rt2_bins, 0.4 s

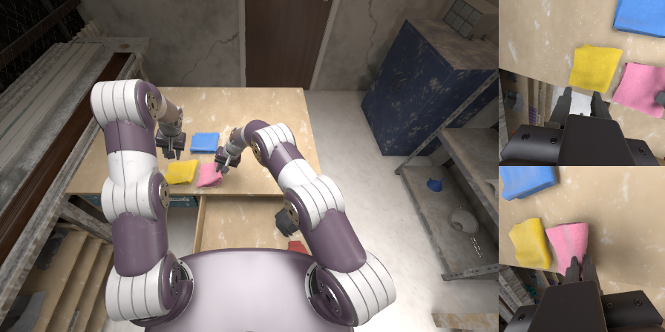R 535 127 882, 2 42 -91, -3 -91 -42, 9. L 530 302 990, 6 26 -96, 1 -97 -26, 35. Base. Head 0 55. Camera 16 1 1650, 57 0 -82, 0 -100 0

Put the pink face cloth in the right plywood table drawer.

0 128 130 134 132 129 129 242 128 128 128 128 128 128 161 128 128 128 128 128
